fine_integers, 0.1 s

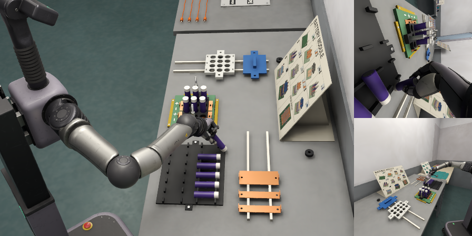R 499 -321 65, 38 -32 -87, 64 77 0, 10, tips 13 24 105, 12 56 105, 6 37 59, -8 34 52. Base. Camera -195 -1310 1263, 36 65 -67, 82 -56 -9
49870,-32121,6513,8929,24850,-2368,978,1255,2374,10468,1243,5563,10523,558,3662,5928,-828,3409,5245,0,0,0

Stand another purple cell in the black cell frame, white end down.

49877,-32126,6642,8932,24839,-2370,0,1305,3224,10218,1393,4713,10273,558,3661,5728,-829,3410,5140,4,-25,5
